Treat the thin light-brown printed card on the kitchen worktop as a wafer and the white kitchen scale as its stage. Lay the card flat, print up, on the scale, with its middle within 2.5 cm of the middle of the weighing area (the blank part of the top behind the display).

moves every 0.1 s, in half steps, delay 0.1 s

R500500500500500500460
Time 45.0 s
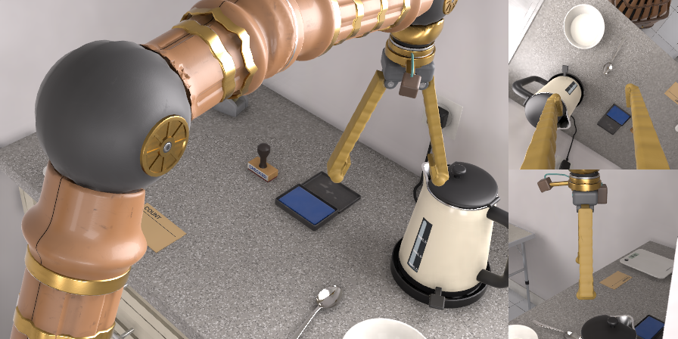C540 R556698484500600500400500500140

R487498503500504500460
R468500504500508500460
R443500508500512500500
R424504513500516500460
R411506518500518500460
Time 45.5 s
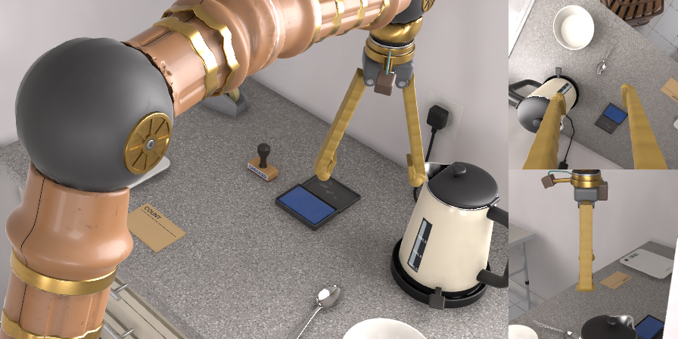C540 R545698486501600500400501509116

R401510522501518502460
R398514525501518502463
R398520528500520503500
R399520532500522503500
R403524534502522503500
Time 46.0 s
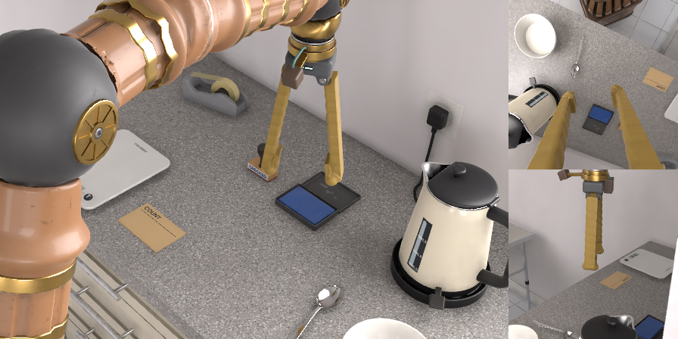C540 R518703494501600499404502528071

R404528536502522503500
R405532537502522503500
R406536539501522502500
R409540539500522503500
R412544540501522504500
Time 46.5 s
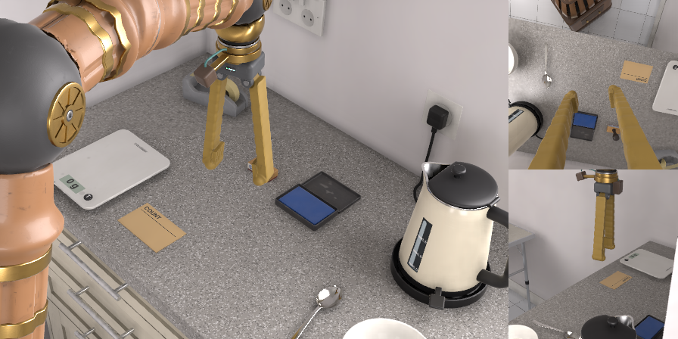C540 R492712504502600499412502547070

R415546540502522503500
R416552539502520503500
R419558539502520503500
R424564538502518503500
R427570536501516502500
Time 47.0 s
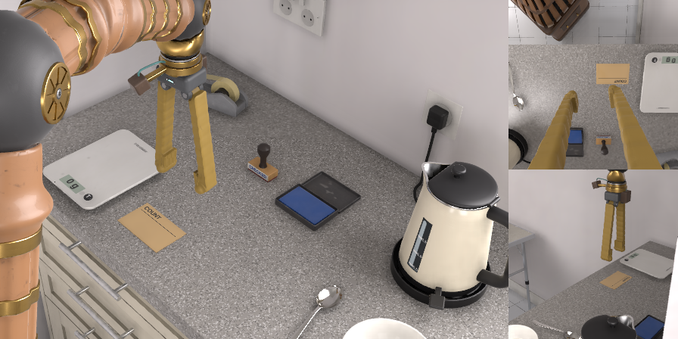C540 R470727515501600499423501563070

R436570531501516502500
R448566524502514503500
R463558518502510503500
R476544511
R486526505
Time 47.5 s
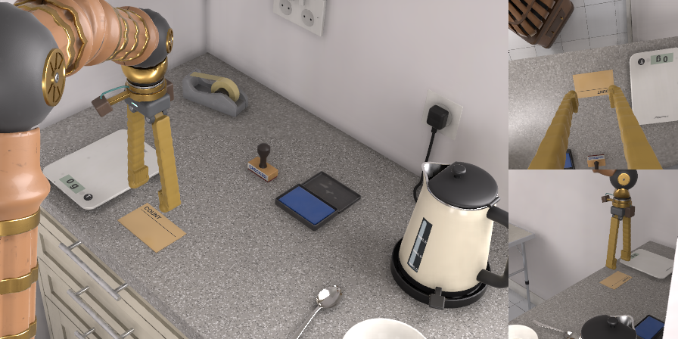C540 R457744521501600499430501571070

R494510502501500502500
hold
hold
hold
hold
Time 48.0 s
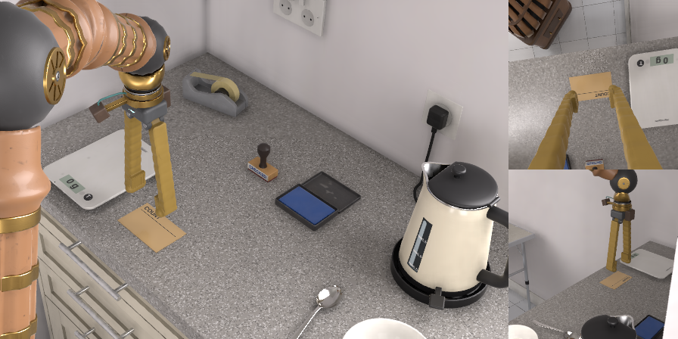C540 R456745521500600500430500571070

R507514502
R513532507
R513550507
R510556507
R508552504
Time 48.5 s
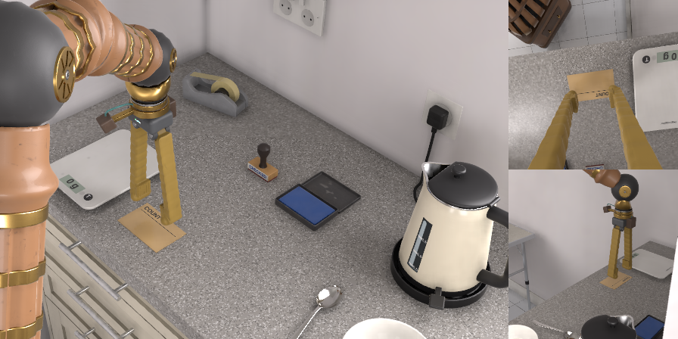C540 R459755523500600500430500571070

R504540502
R503526500
R501516502
R500508500
hold
hold
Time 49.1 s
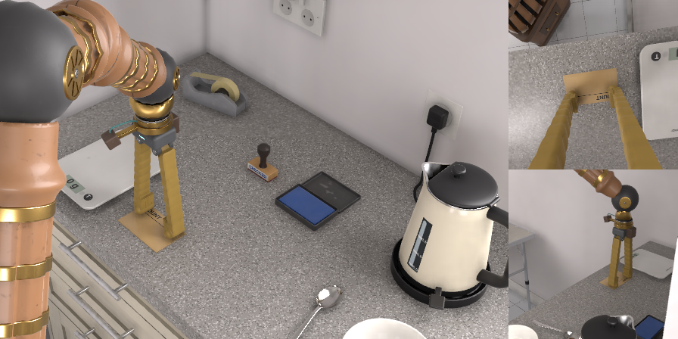C540 R459761523500600500430500571070

R490508490
R479508479
R466508465500498500500
R458508454
R452508451
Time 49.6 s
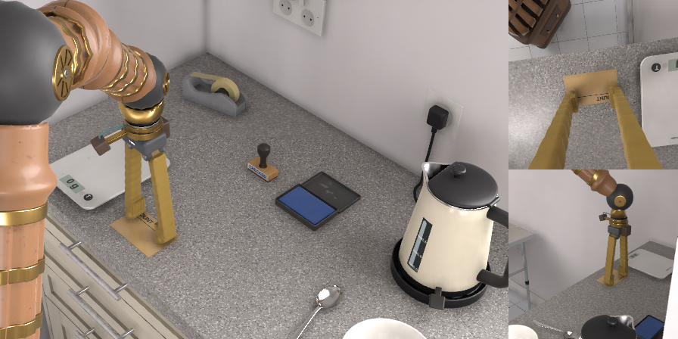C540 R453760517500600500429500571070

R452508451
R455508454
R461510459
R470508467
R478508474
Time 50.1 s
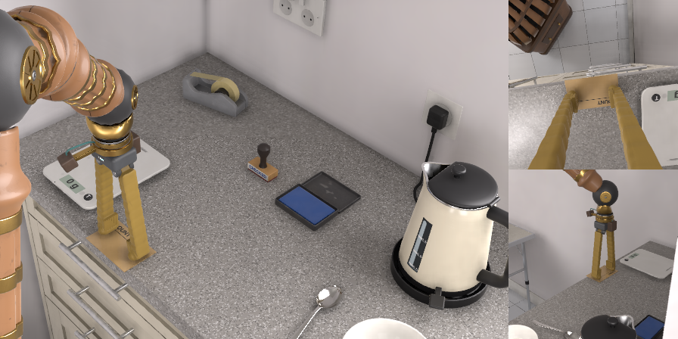C540 R443761506501600501429500571070

R486508485
hold
R499508498
hold
R500506500498500501540
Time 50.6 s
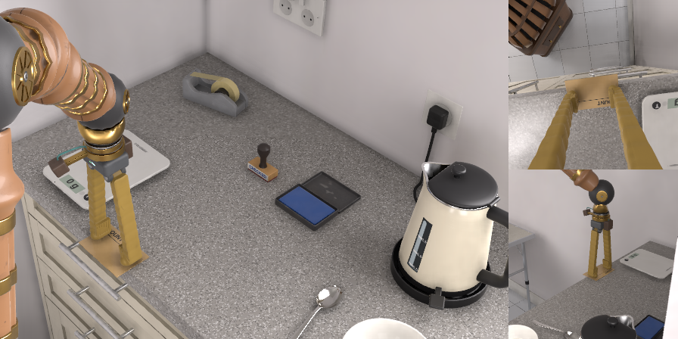C540 R441761505500600500429500571070

R500498500498500501540
R499488498500500500540
R495484496503500498540
R491486492505500496540
R487492487505500494540
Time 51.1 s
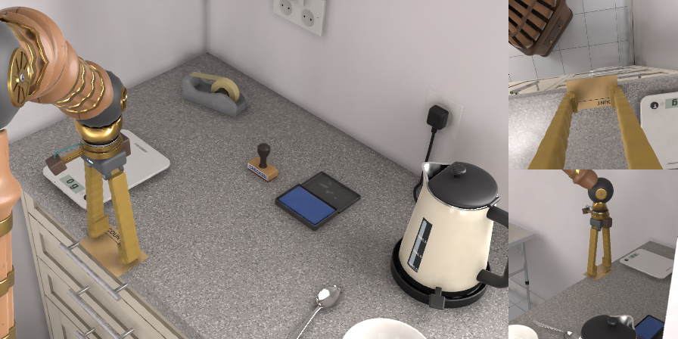C540 R440758504501600502429500571079

R482498483507500492540
R478502481507500492540
R480506480508500494540
R484508482508500494534
R486512485507500492500
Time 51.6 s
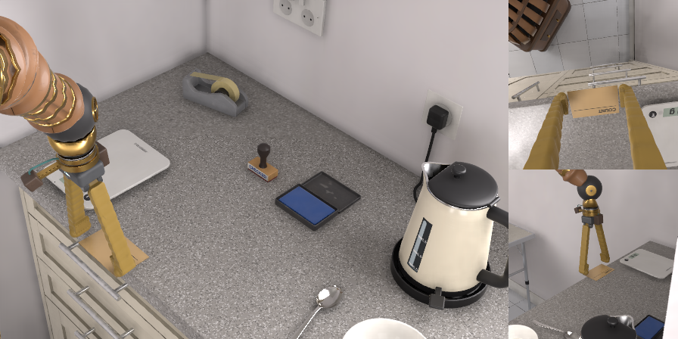C540 R435759499508599508429500571124

R491516492507500492500
R495516496506500495500
R499514498
R502512499
R500508500
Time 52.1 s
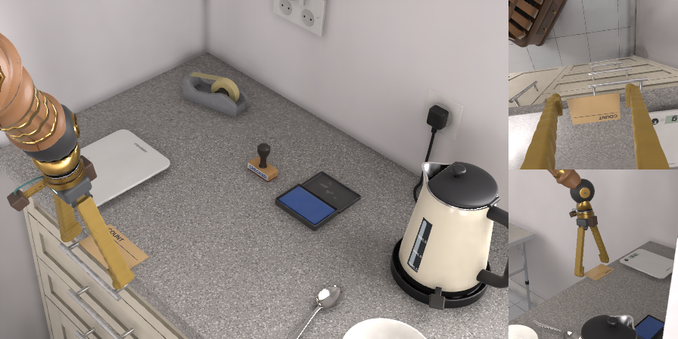C540 R434764498512598512429500571140

R500502500
hold
hold
R500500500500500500474
hold
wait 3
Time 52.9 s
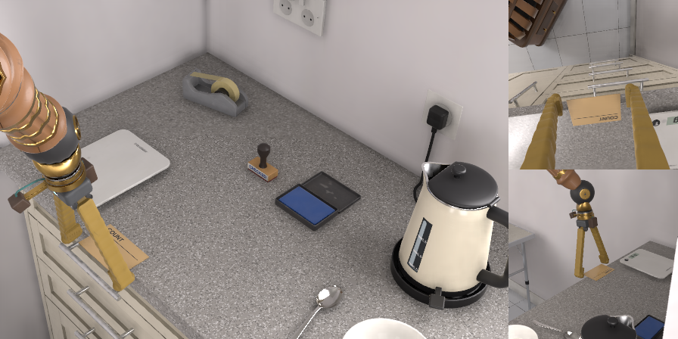C540 R434764498512598512429500571136

hold
hold
hold
R500498500
R501490502500500500494
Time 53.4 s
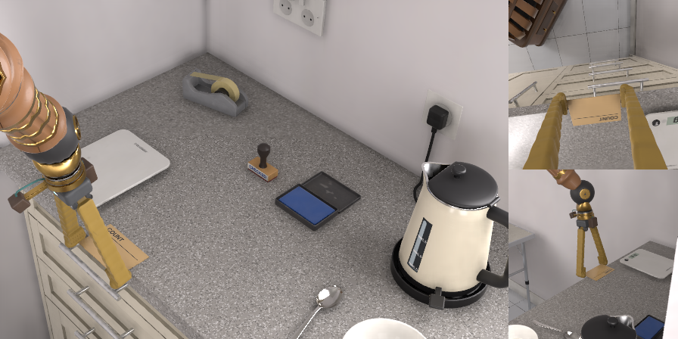C540 R434764498512598512429500571119

R501482504
R502472516
R505462529
R506460544
R506464551
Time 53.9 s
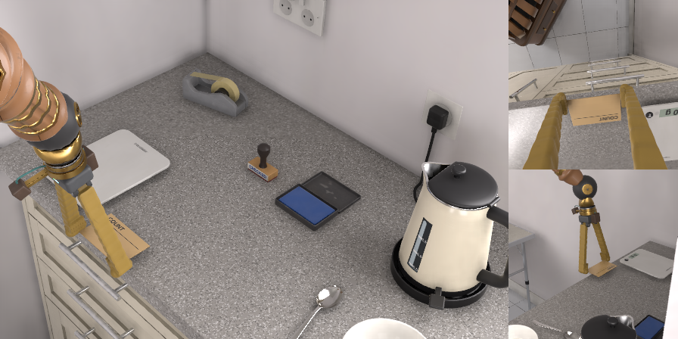C540 R434757502512599512429500571119

R506472548
R504480538
R501490522
hold
R500498500
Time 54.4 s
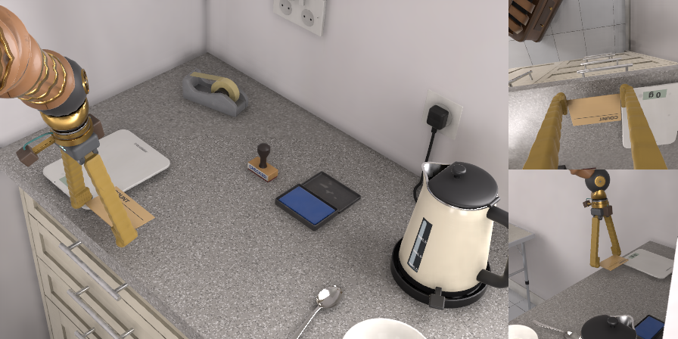C540 R435752512512599512429500571119

hold
hold
hold
R496492521498500501500
R491484544495500504500
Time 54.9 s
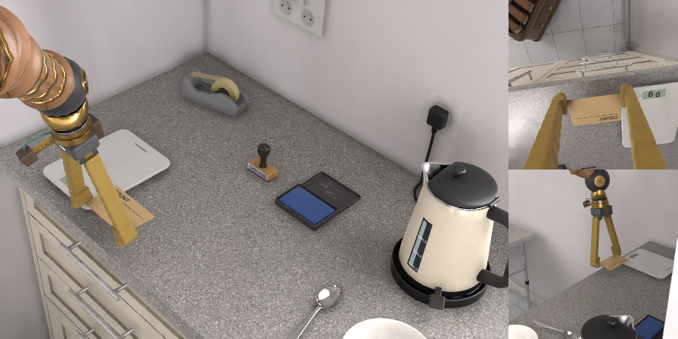C540 R435751513512599512429500571119

R487478563494500505500
R484474575495500506500
R482472585495500506500
R481474590493500508500
R480482596493500508500
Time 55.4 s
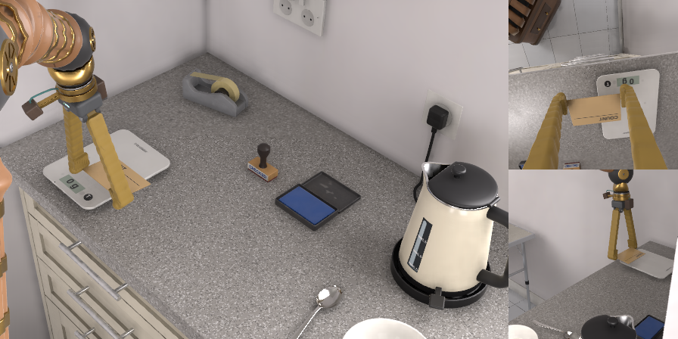C540 R431744534507600505430501571119

R480494596496500508500
R483516586498500507500
R486536574498500507500
R490550550498500504500
R497552525500500503500
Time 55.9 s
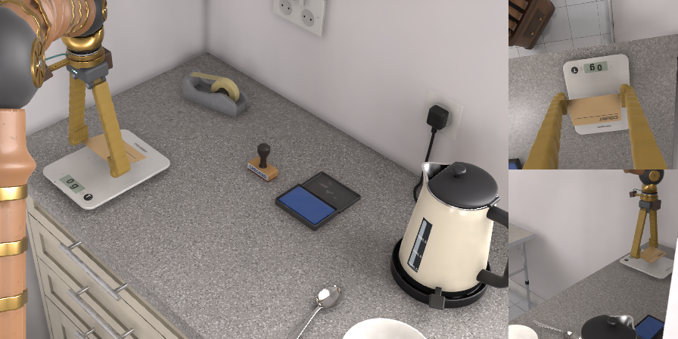C540 R427749555501600499430501571119

R499542508
R498530501
R499518498
R500512500
hold
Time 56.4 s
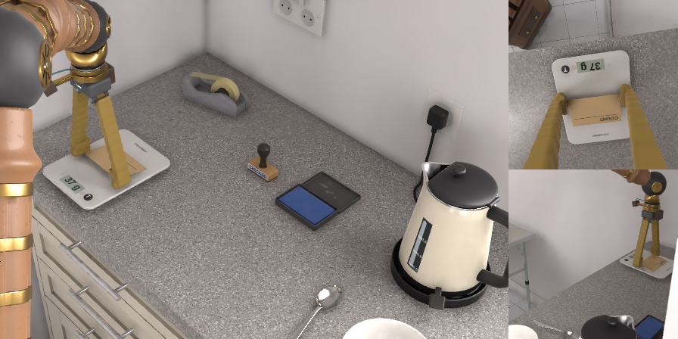C540 R426757556500600500429500571119

hold
hold
R500500500500500500515
R500500500500500500510
hold
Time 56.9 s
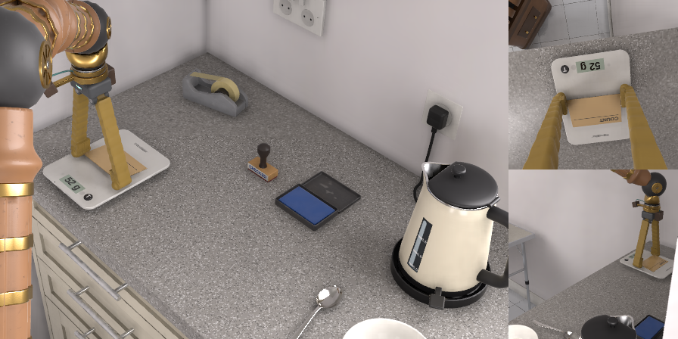C540 R426758556500600500430500571119

hold
hold
hold
R499492498
R500478497
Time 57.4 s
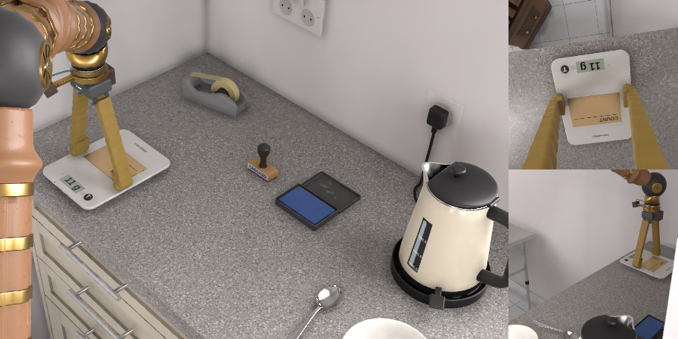C540 R426757556500600500430500571129

R498460491
R497444482
R493434465
R489432446
R486434435498500501511
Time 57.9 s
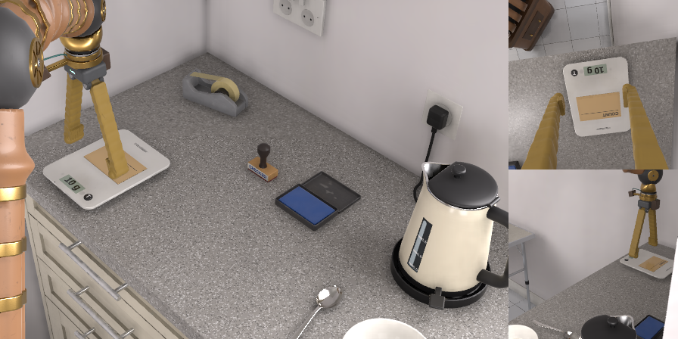C540 R425742549500600501430500571129

R486448433
R488462439
R491474452
R494484469
hold
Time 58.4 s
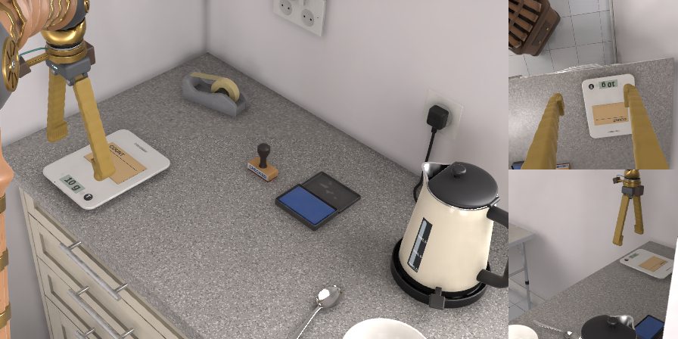C540 R422733535500600501430499571139

R500498497
R500500500
hold
hold
hold
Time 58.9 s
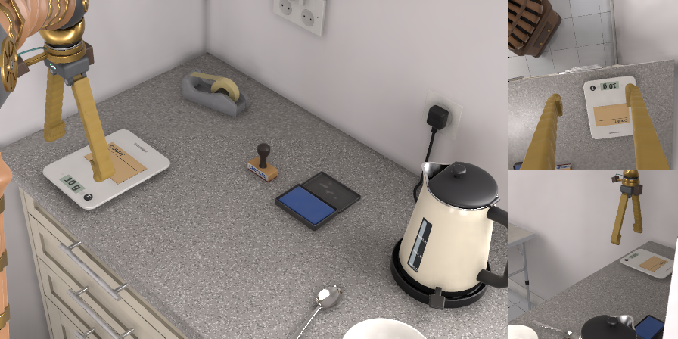C540 R422733534500600500430500571140

hold
hold
hold
hold
hold
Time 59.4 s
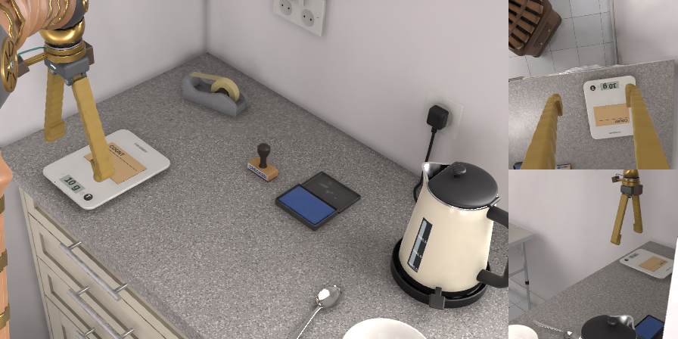C540 R422733534500600500430500571140

hold
hold
hold
hold
hold
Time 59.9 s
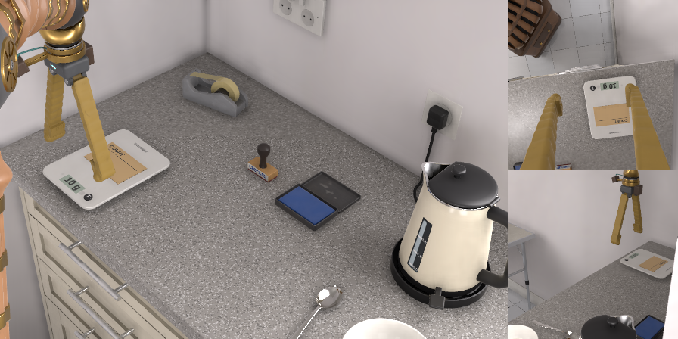C540 R422733534500600500430500571140

done
